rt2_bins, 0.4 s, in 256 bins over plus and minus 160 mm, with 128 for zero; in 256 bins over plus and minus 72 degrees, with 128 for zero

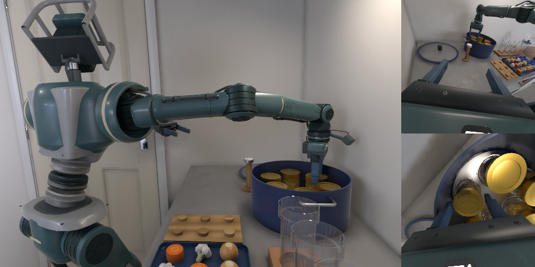R 385 -697 109, 0 0 -100, -100 6 0, 73. L 455 -110 217, -4 -97 -23, -100 4 1, 90. Base. Camera -439 -748 392, 85 51 -17, 51 -86 -4

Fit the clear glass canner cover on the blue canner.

0 128 127 136 128 128 128 85 125 131 128 136 128 128 47 128 128 128
